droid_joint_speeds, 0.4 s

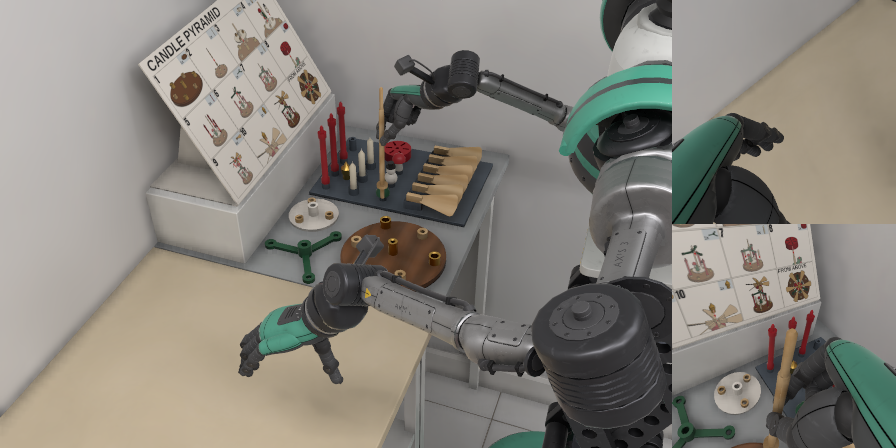R joints -1 18 -13 126 -10 -82 82, 464 -210 241, 41 30 -86, 60 -80 1, 0, tips 16 36 124, 17 56 125, 6 46 62, -10 42 56, -22 42 51. L joints 63 92 -86 122 49 -41 49, 406 358 227, -1 0 -100, -100 0 1, 96, tips 15 12 123, 21 -106 124, 4 -106 125, -13 -107 122, -28 -104 102. Torso joints 442. Base. Camera 45 1028 1075, 31 -72 -62, -93 -35 -6

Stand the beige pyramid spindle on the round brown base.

[-0.23, -0.13, -0.42, 0.02, -0.49, 0.06, 0.31, 1.00, 0.000, 0.000, 0.000, 0.000, 0.000, 0.000, 0.000, 0.000, 0.000, 0.000, 0.000, 0.000, 0.000, 0.000, 0.000, 0.00, 0.00, 0.00, 0.00, 0.00, 0.00, 0.00, 0.00, 0.000, 0.000, 0.000, 0.000, 0.000, 0.000, 0.000, 0.000, 0.000, 0.000, 0.000, 0.000, 0.000, 0.000, 0.000, 0.000, 0.000, 0.000, 0.000]
